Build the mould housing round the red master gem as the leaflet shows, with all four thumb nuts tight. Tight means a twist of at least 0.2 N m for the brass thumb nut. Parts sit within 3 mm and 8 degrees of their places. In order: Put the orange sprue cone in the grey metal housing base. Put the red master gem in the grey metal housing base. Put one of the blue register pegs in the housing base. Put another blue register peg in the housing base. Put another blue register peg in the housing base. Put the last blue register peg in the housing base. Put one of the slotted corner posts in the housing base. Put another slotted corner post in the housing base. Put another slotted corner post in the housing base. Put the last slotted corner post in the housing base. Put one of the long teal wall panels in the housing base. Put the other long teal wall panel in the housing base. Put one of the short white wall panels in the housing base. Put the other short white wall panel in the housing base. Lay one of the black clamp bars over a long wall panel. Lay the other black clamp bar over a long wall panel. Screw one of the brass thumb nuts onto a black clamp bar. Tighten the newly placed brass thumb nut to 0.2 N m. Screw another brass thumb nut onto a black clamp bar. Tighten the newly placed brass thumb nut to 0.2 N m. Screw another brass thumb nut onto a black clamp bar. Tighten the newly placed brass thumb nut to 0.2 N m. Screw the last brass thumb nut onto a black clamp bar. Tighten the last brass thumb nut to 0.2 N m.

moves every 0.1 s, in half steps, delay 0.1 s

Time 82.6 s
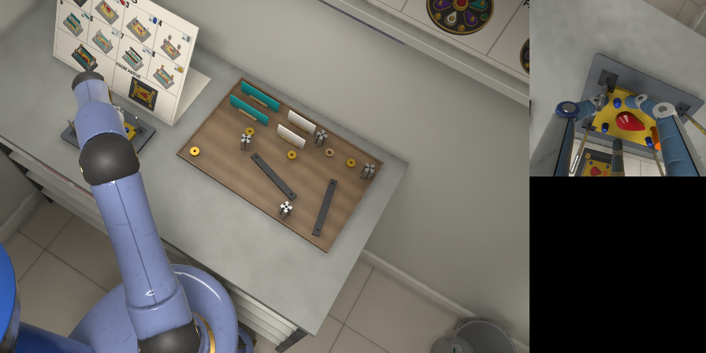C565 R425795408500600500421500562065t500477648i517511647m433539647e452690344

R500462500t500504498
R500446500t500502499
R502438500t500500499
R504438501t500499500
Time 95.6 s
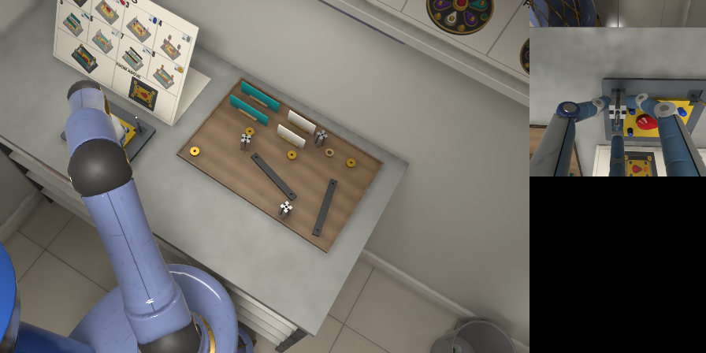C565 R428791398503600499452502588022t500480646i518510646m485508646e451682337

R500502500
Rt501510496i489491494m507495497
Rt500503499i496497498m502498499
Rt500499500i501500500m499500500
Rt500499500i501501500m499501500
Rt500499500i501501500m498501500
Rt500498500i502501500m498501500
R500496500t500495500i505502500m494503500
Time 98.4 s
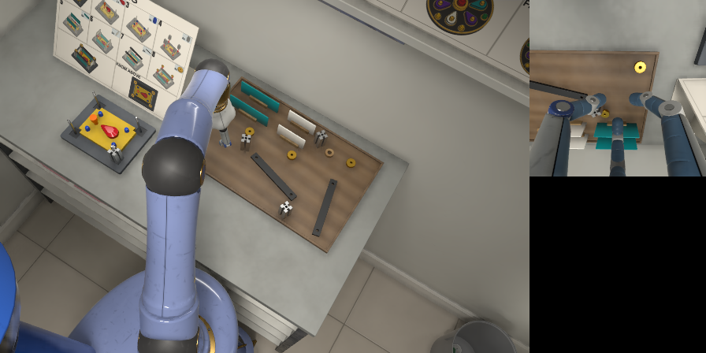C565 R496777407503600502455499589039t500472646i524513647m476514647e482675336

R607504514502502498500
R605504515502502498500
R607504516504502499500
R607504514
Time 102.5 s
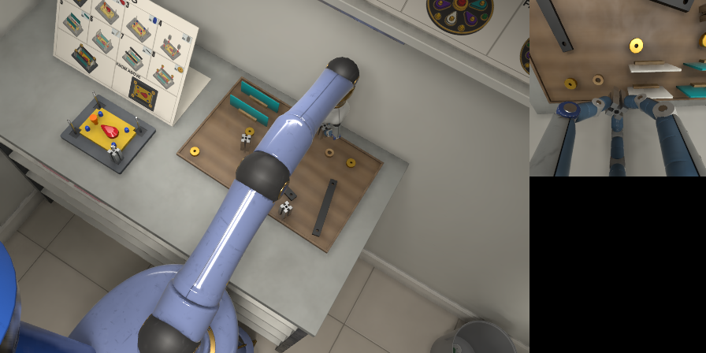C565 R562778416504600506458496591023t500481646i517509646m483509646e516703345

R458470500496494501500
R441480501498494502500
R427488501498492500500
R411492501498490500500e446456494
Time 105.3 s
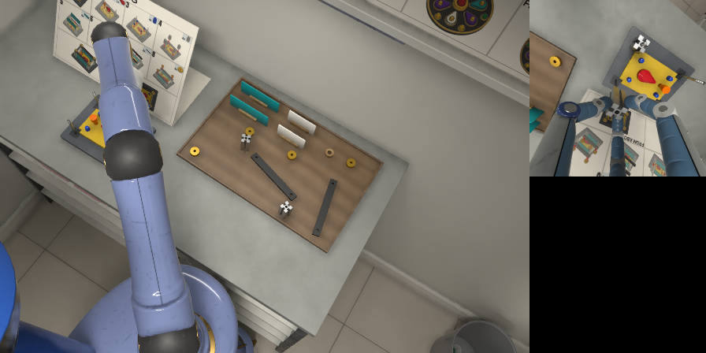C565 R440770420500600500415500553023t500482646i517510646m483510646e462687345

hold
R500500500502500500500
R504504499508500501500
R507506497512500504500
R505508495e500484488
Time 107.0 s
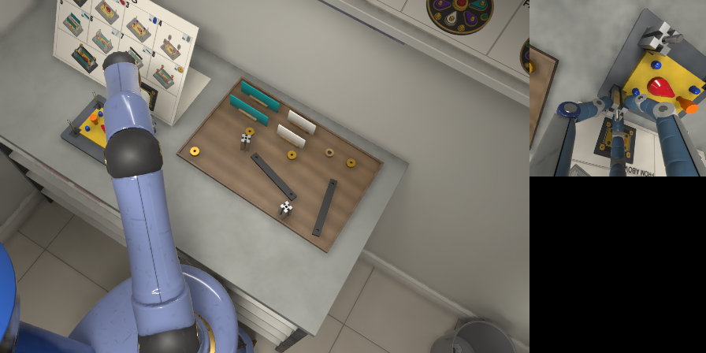C565 R440790420498600505415496553023t500482646i517510646m483510646e461690347

hold
R500500500t500508497i481494491
hold
Rt500506497i485495493m514495493
Rt500502499i495498498m505498498
Rt500499500i501500500m499500500
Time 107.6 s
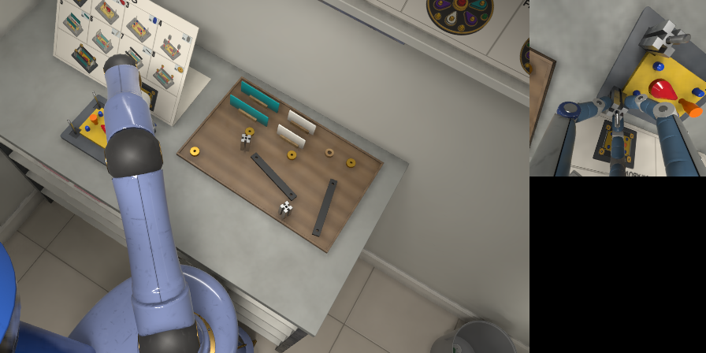C565 R440791420498600505415496553024t500481646i518510647m482510646e461690347

Rt500499500m499501500
Rt500498500i501501500m499501500
Rt500498500i501501500m499501500
R500498500t500496500i503502500m497502500
R500484500t500497500i503502500m497502500
R500466500
R500452500t500498500
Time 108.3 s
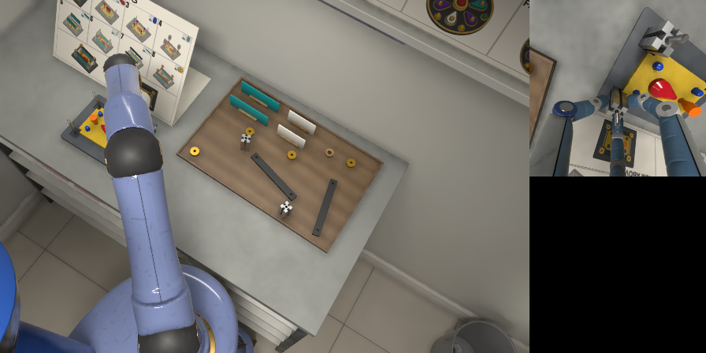C565 R440790420498600505415496553032t500476646i521512647m479512647e461690347

R502444500
R502440500496500499500t500498501
R500440500492498497500
R500452500492498497500
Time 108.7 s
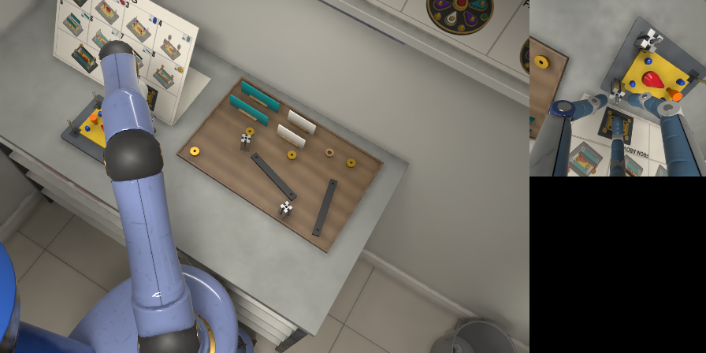C565 R441778420498600505415496553035t500474646i523513647m477513647e462686344

R500466502494500497500
R500482500
hold
R500500500
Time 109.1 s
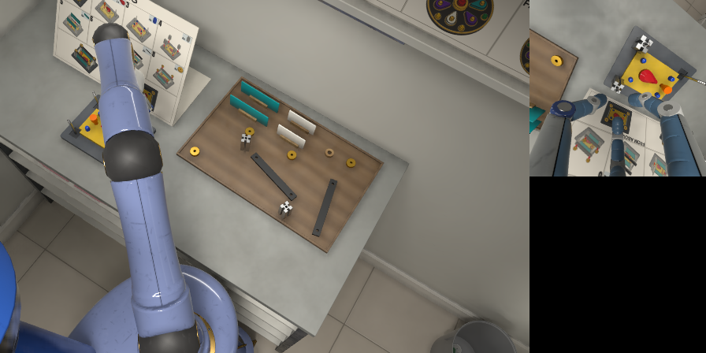C565 R441770420500600501415500552036t500474647i523513647m477513647e462686344

hold
hold
B500504500
B500511500
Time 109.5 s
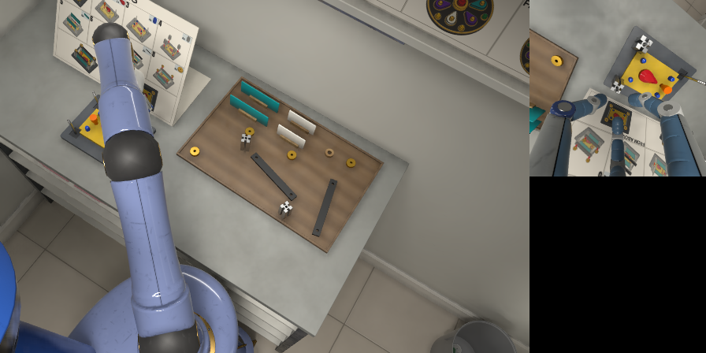C565 R440770420500600500415500552036t500474647i523513647m477513647e462686344

B500519500
B500526500
B500532500
B500537501
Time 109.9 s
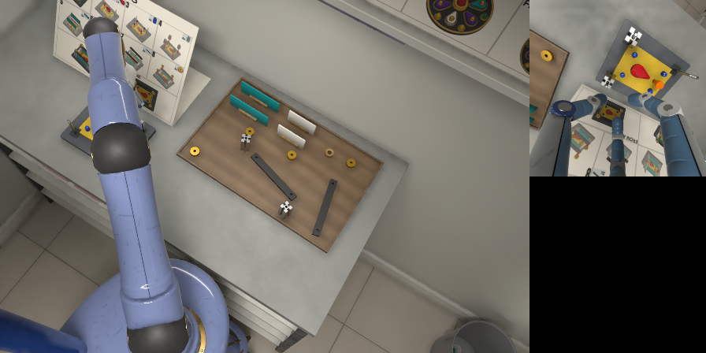C565 R434770424500600500415500552036t500474647i523513647m477513647e455686348

B500541501
B501542500
B501544500
B500542500
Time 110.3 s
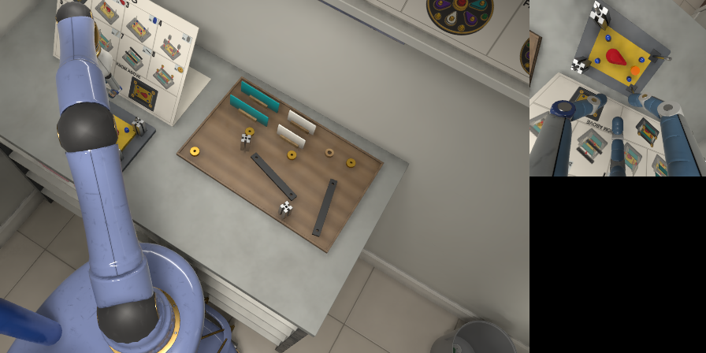C565 R419770433500600500415500552036t500474647i523513647m477513647e440686358

B500540500
B500536501
B500531501
B500524500
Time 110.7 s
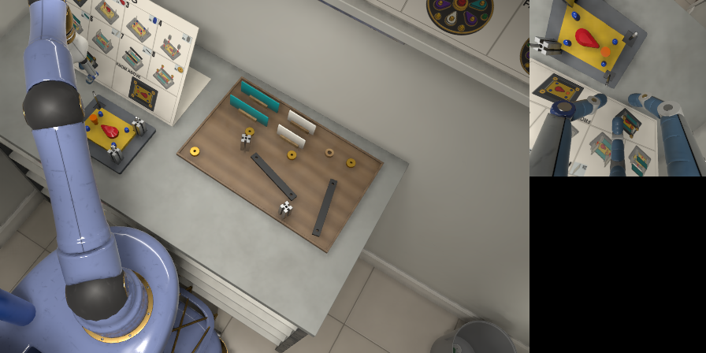C565 R405770442500600500415500552036t500474647i523513647m477513647e425686367

B500516500
B500508500
hold
hold
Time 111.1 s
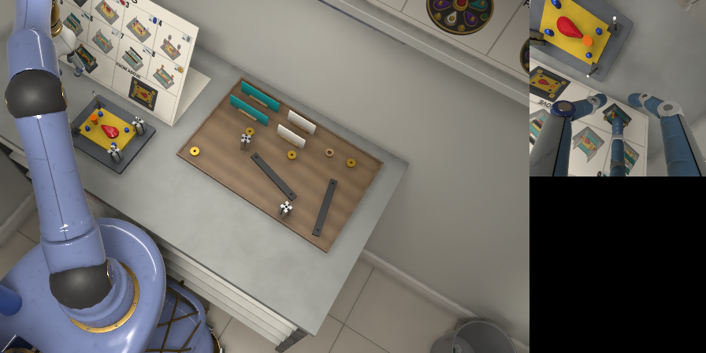C565 R397770447500600500415500552036t500474647i523513647m477513647e419686371

hold
R502500498
R518500490t500499500i501501500m499501500
R537502479
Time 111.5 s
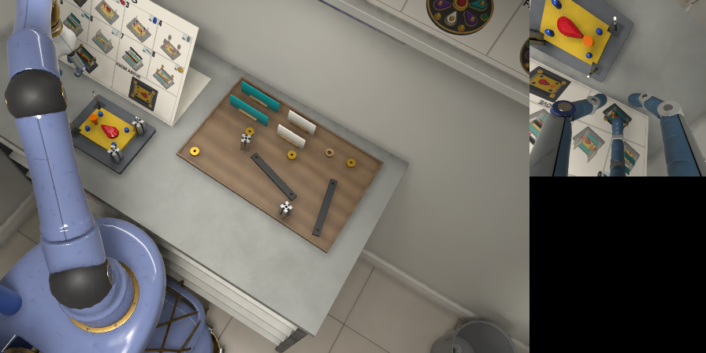C565 R397770447500600500415500552036t500474647i523513647m477513647e419686371

R562502467i501501500
R577504457500498500500
R586504450
R593504447
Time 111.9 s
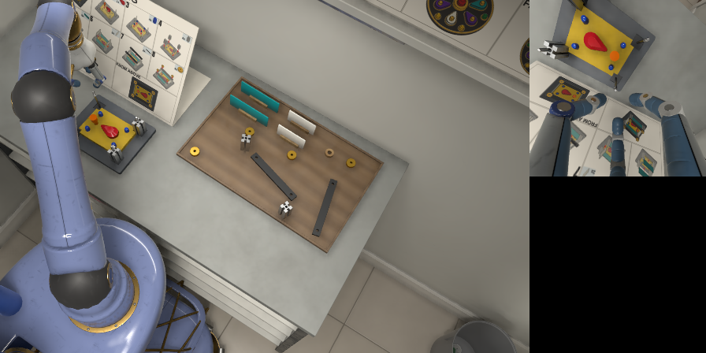C565 R412771438500600501414499552038t500473647i524514647m477514647e425678365

R593504447498498500500
R592506449
R592506449498498498500
R593506447498496498500
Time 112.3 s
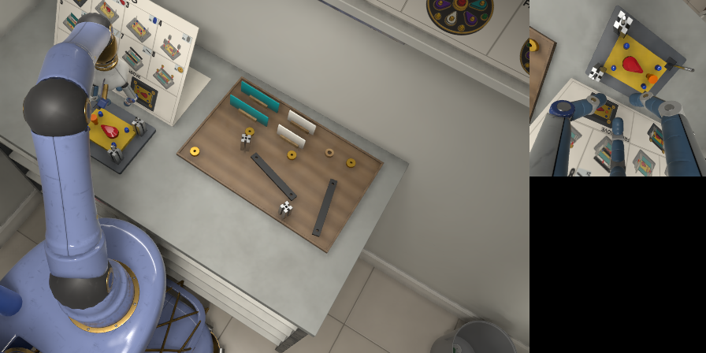C565 R432772426500600501414499551038t500473647i524514647m477514647e435670356

R593504447
R595504447498498500500
R595506447
R592506449500498498500
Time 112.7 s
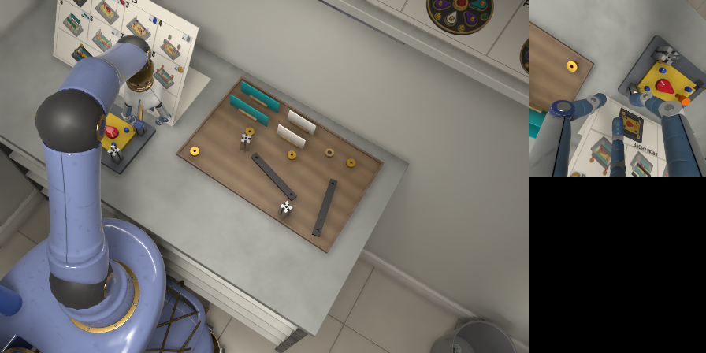C565 R453774414500600501413499549038t500473647i524514647m477514647e442665348

R590506449500496498500
R592504449
R594506449498498500500
R592506449498498500500e524498487
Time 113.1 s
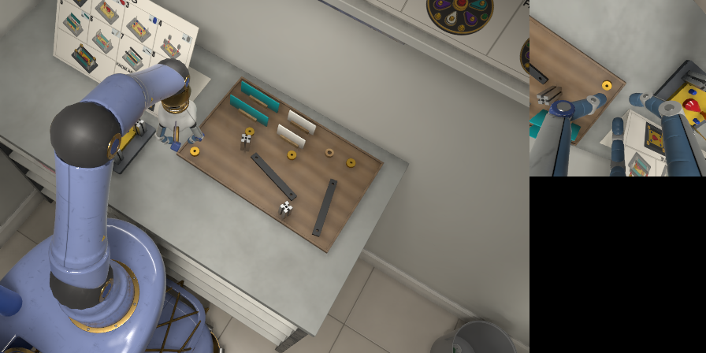C565 R473775402500600501412499547038t500473647i524514647m477514647e449663342

R593506447498498498500
R591506447498498498500
R593506447
R592506449500498500500
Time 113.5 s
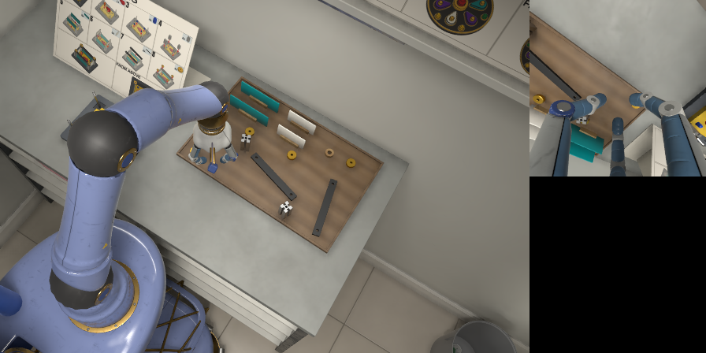C565 R491776391500600500411500545038t500473647i524514647m477514647e455663339

R593506447
R593506447498498498500
R592504449498498498500
R590506449500498498500
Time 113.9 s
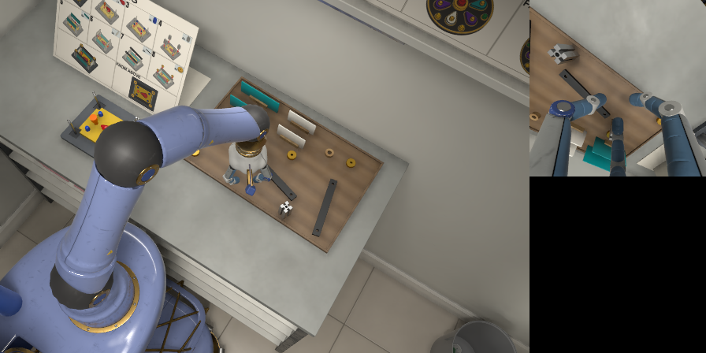C565 R514778378500600500410500544038t500473647i524514647m477514647e464665336

R588506448500498498500
R584506452
R568506464
R548508473
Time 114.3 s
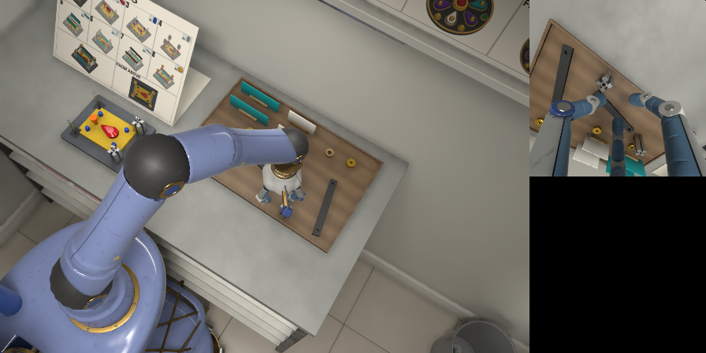C565 R532779367500600500410500543038t500473647i524514647m477514647e475669333

R529516482
R515522492
R507516497
R500506498500498500500
